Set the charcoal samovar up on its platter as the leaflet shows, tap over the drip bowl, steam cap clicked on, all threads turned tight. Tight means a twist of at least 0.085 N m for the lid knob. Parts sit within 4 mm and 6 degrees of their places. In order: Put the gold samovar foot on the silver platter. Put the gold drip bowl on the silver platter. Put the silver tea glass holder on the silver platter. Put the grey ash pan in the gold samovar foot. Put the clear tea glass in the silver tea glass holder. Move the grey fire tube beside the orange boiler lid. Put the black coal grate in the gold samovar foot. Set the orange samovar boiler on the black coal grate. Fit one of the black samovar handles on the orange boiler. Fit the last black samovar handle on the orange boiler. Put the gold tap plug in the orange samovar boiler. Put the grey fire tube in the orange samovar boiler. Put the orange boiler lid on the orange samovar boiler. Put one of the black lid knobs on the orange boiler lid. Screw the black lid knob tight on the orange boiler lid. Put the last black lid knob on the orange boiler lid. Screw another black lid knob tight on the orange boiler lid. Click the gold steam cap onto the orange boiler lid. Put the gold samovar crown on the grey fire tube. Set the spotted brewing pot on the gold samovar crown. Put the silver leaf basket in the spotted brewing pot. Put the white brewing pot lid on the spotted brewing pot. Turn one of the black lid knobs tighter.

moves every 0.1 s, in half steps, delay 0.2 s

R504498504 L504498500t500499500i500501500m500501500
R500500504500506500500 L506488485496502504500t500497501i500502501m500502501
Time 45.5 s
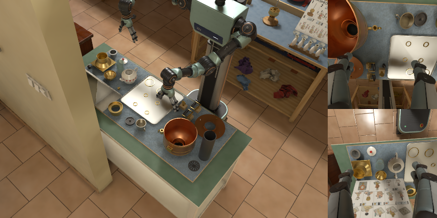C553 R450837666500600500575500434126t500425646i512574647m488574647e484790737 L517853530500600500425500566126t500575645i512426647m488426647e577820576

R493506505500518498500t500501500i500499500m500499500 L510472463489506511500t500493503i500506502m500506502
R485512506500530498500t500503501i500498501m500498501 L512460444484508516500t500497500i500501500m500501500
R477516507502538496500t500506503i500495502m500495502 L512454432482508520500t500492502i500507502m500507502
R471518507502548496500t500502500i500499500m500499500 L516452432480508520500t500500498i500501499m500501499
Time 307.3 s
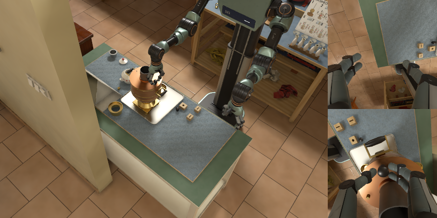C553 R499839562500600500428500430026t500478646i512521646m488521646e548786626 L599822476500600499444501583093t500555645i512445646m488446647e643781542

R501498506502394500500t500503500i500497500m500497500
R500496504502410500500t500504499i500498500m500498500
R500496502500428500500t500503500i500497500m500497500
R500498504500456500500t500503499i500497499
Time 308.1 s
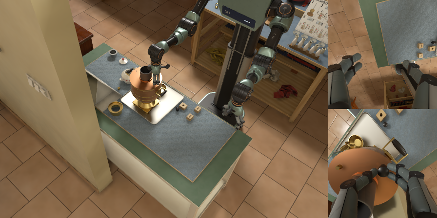C553 R499839562500600500502500400018t500482645i512518646m488518646e548786626 L599822476500600499444501583093t500555645i512445646m488446647e643781542

R504498502500606500500t500505499i500496499m500496499
R504498502500608500500t500504499
R502498502498606500500t500503499i500497499m500498499
R502498502498592500500t500501500i500499500m500499500
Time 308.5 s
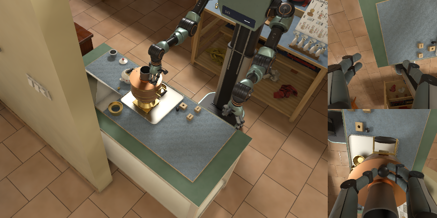C553 R499839562499600500438500422018t500482645i512518646m488517646e548786626 L599822476500600499444501583093t500555645i512445646m488446647e643781542

R502498502500574500500t500499500i500501500m500501500
R502498502500544500500t500498500i500502500m500502500
R502498504500508500500i500503500m500502500
R500498504500458500500i500502500
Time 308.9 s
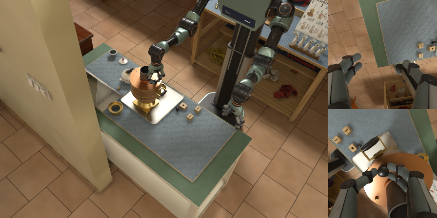C553 R499839561499600500403499475021t500480645i512519646m488519646e548786625 L599822476500600499444501583093t500555645i512445646m488446647e643781542

R501496506500416500500t500499500i500501500m500501500
R501496506500396500500t500498500m500501500
R501498506500392500500
R500498504500394500500m500501500
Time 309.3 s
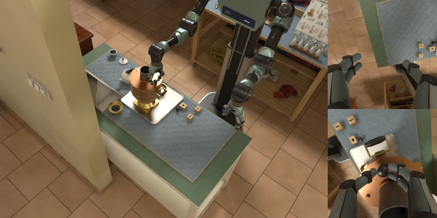C553 R499839562499600500422500438024t500479645i512521646m488520646e548786626 L599822476500600499444501583093t500555645i512445646m488446647e643781542

R500498504500394500500t500503500i500497500m500497500
R500496504500410500500t500503499i500498499m500498499
R500496504500428500500t500503500i500498500m500497500
R500498504500456500500t500503499i500498499m500497499
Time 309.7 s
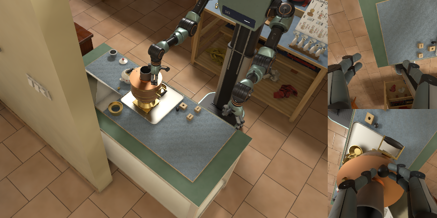C553 R499839562500600500496500400022t500480645i512519646m488519646e548786626 L599822476500600499444501583093t500555645i512445646m488446647e643781542

R500498504500492500500t500507498i500495499m500495499
R502498504500542500500
R504498504500584500500i500495499m500495499
R504498504500602500500
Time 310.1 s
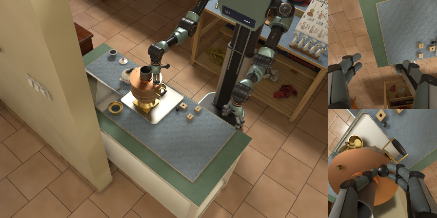C553 R499839562500600500501500400018t500482645i512518646m488518646e548786626 L599822476500600499444501583093t500555645i512445646m488446647e643781542

R504498502500610500500t500505499i500496499m500496499
R504498502500608500500
R502498502498606500500t500504499i500497499m500497499
R502498502498594500500t500501499i500499500m500499500
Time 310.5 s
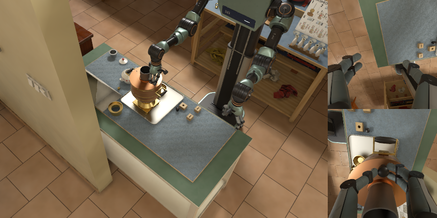C553 R499839562500600500438500422018t500482645i512517646m488517646e548786626 L599822476500600499444501583093t500555645i512445646m488446647e643781542

R502498502500572500500t500499500i500501500m500501500
R502498502500544500500t500498500i500502500m500502500
R502498504500510500500i500502500m500502500
R501498506500458500500i500502500
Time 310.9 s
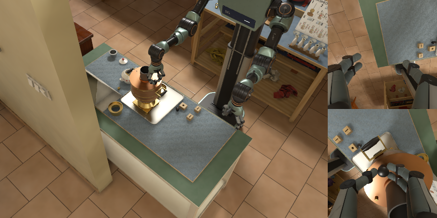C553 R499839561500600500403500475021t500481645i512518646m488519646e548786625 L599822476500600499444501583093t500555645i512445646m488446647e643781542

R501498506500414500500i500501500
R501496506500398500500t500499500m500501500
R501496506500392500500
R500498504500390500500t500498500i500501500m500501500
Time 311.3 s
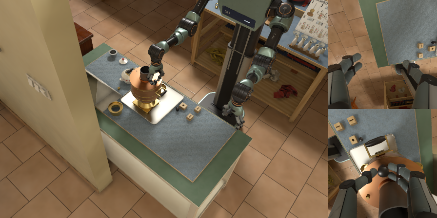C553 R499839562500600500421500438023t500480645i512520646m488520646e548786626 L599822476500600499444501583093t500555645i512445646m488446647e643781542

R500498504500392500500t500502500i500498500m500497500
R498496504500408500500t500504499m500497499
R500498504500428500500t500502500m500497500
R502498504500458502500t500502499m500498499
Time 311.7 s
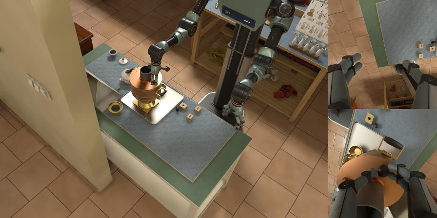C553 R499839562500600500489500401023t500480645i512520646m488519646e548786626 L599822476500600499444501583093t500555645i512445646m488446647e643781542

R502498504500490500500t500506498i500495499m500495499
R502498504500540500500t500507497i500494498m500495498
R502498504500586500500t500506498
R504498504498606500500t500505499i500496499m500496499
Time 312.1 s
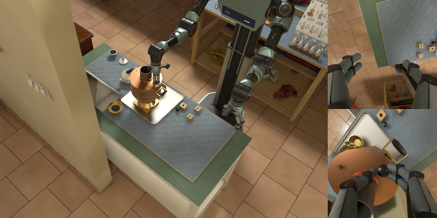C553 R499839562500600500503500400019t500482644i512518646m488518646e548786626 L599822476500600499444501583093t500555645i512445646m488446647e643781542

R504496502498608500500
R504496502500608500500t500506498i500496499m500495499
R502498502500606500500t500505498i500496499m500496499
R502498502498594500500t500502500i500499500m500499500
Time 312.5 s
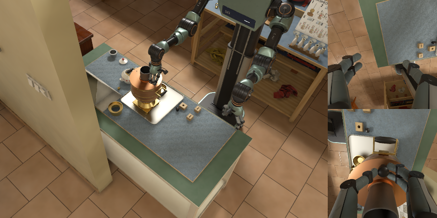C553 R499839562500600500430500428018t500482645i512518646m488517646e548786626 L599822476500600499444501583093t500555645i512445646m488446647e643781542

R502498502498574500500t500499500i500501500m500501500
R502498502500544500500t500498500i500502500m500502500
R502498504500516500500
hold
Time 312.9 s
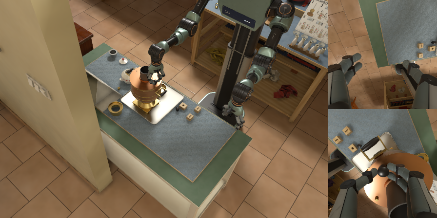C553 R499839562500600500404499474020t500481645i512519646m488519646e548786626 L599822476500600499444501583093t500555645i512445646m488446647e643781542

hold
R500496504500500500500
hold
R500498504500492500500t500499500
